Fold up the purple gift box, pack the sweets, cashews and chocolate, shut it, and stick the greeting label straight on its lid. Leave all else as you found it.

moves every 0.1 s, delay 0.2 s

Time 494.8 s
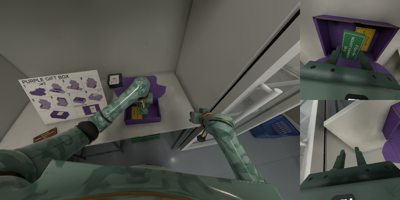C551 R564621324506575566400500510030e590608228 L493630345500598521400500501055e439596290 E505552

L502537505
L498537501500500499500
L498531499
L498522500
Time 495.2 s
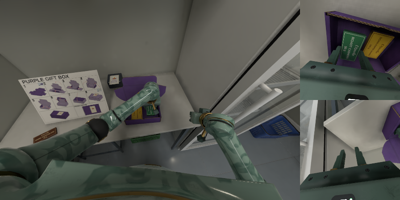C551 R564621324506575566400500510030e591608228 L501645349498598521400499492055e447596290 E505552

L499511500
hold
L499501499
hold
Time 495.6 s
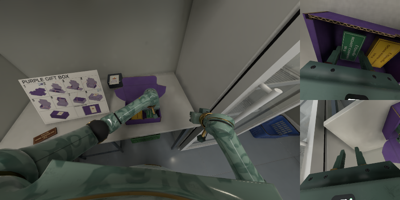C551 R564621324506575566400499510030e590608228 L501652349498598521400500492055e447596290 E505552

hold
hold
L499501500500500500508
hold
hold
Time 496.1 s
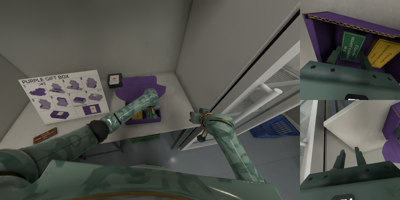C551 R564621324506575566400499510030e590608228 L501652349498598521400500492057e447596290 E505552

hold
L500496499
L499478498
L497460496e494499503
L489456494e489500502
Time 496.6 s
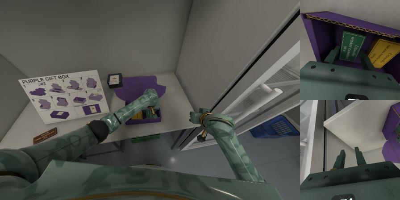C551 R564621324506575566400500510030e590608228 L501652349498598521400500493063e447596290 E505552

L480463492499501501500
L467474490498502501500
L456483488497504501503
L446492486497505501500
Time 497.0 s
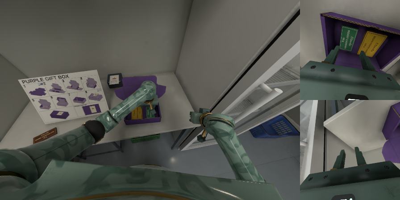C551 R564621324506575566400499510030e590608228 L495634346499598521400500494063e439597289 E505552

L441497485497504502500
L438500484497504502500
L438500484497505502500
L437500484497505502500
